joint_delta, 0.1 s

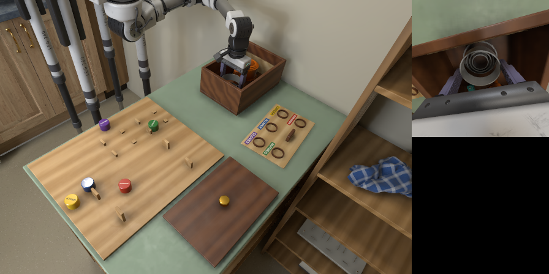R joints -87 96 84 121 82 92 60, 610 184 79, 0 0 -100, -100 8 0, 83. Torso joints 623. Base. Camera 1053 -613 770, -37 54 -76, 78 62 7

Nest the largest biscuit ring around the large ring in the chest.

R500497505502505497499498
